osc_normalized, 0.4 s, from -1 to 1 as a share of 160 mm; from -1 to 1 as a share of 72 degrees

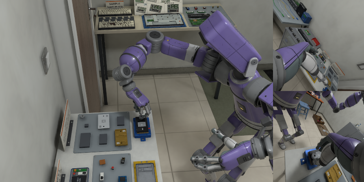R 474 -239 74, 0 0 -100, -30 95 0, 36, tips 14 21 124, 24 72 125, 6 72 125, -10 40 66. L 547 233 342, 18 -93 -31, -91 -28 31, 96, tips 15 12 123, 21 -106 124, 4 -106 125, -13 -107 122. Base. Camera 1032 613 1029, -41 -66 -63, -85 53 -1

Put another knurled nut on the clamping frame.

[0.025, -0.024, 0.000, 0.002, 0.007, 0.605, 0.27, 0.007, 0.005, 0.000, 0.000, 0.000, 0.000, 0.000, 0.000, 0.000, 0.000, 0.000, 0.000, 0.000, 0.000, 0.000, 0.000, 0.000, 0.000, -1.00, 0.000, 0.000, 0.000, 0.000, 0.000, 0.000, 0.000, 0.000, 0.000, 0.000, 0.000, 0.000, 0.000, 0.000, 0.000]
